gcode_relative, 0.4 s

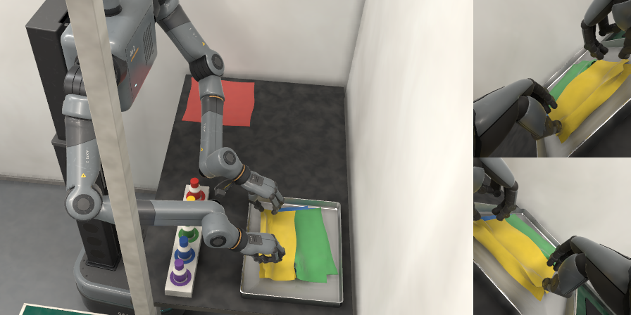R 569 -311 70, 23 4 -97, 92 32 23, 25, tips 17 26 123, 25 67 124, 6 67 124, -13 40 67. L 538 -132 65, 24 3 -97, -97 2 -23, 24, tips 17 -27 123, 25 -67 124, 6 -68 124, -13 -40 66. Base. Camera 650 -1233 1492, -13 66 -74, 98 22 2

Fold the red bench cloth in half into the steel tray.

T1 G91 G1 X13.7 Y17.6 Z38.8 A-0.4 B4.4 C-0.1 S24.7
T2 G91 G1 X13.1 Y16.8 Z38.0 A-0.4 B4.3 C-0.2 S24.7
